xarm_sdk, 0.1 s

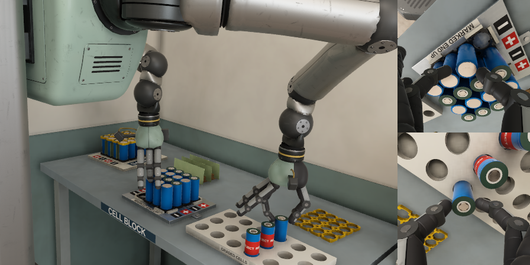R 462 -270 79, -2 3 -100, -64 77 3, 30, tips 0 -25 145, 23 103 129, 0 23 147, -23 103 129. L 383 114 98, 4 -4 -100, 71 71 0, 31, tips 0 26 145, 23 -79 145, 0 -24 147, -23 -80 145. Base. Camera -371 -715 511, 73 64 -25, 67 -74 5
right.set_servo_cartesian([462.1, -270.2, 79.1, 178.0, -0.1, -140.0])
right.set_gripper_position(200)
right.move_thumb(0.0, -24.7, 145.1)
right.move_index(23.0, 102.6, 129.2)
right.move_middle(0.0, 22.7, 146.6)
right.move_ring(-23.0, 102.6, 129.0)
left.set_servo_cartesian([383.5, 114.3, 97.7, 179.9, 3.3, 135.2])
left.set_gripper_position(212)
left.move_thumb(0.0, 25.5, 144.7)
left.move_index(23.0, -79.5, 144.7)
left.move_middle(0.0, -23.6, 146.5)
left.move_ring(-23.0, -79.7, 144.6)
base.move(0.0, 0.0, 0.0)

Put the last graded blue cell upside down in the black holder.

right.set_servo_cartesian([462.0, -270.3, 79.2, 178.0, -0.1, -140.0])
right.set_gripper_position(92)
right.move_thumb(0.0, -19.7, 144.1)
right.move_index(23.0, 102.1, 129.8)
right.move_middle(0.0, 15.7, 144.6)
right.move_ring(-23.0, 101.6, 130.0)
left.set_servo_cartesian([384.2, 115.4, 120.0, 181.4, 4.7, 135.3])
left.set_gripper_position(321)
left.move_thumb(0.0, 33.9, 144.7)
left.move_index(23.0, -93.5, 136.7)
left.move_middle(0.0, -32.1, 146.8)
left.move_ring(-23.0, -95.7, 134.6)
base.move(0.1, 0.0, 0.0)
